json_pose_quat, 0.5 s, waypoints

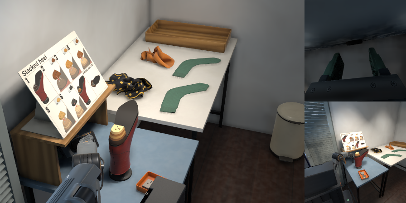R 489 -410 42, 85 0 -52, 0 100 0, 58. Base. Camera -441 653 1159, 35 -77 -53, -91 -41 1
{"arm": {"position": [0.489, -0.410, 0.042], "rotation": [0.490, 0.001, 0.872, 0.002], "gripper": 0.058}, "base": [0.000, 0.000, 0.000]}

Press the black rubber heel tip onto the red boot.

{"arm": {"position": [0.518, -0.410, 0.028], "rotation": [0.491, -0.005, 0.871, 0.001], "gripper": 0.055}}
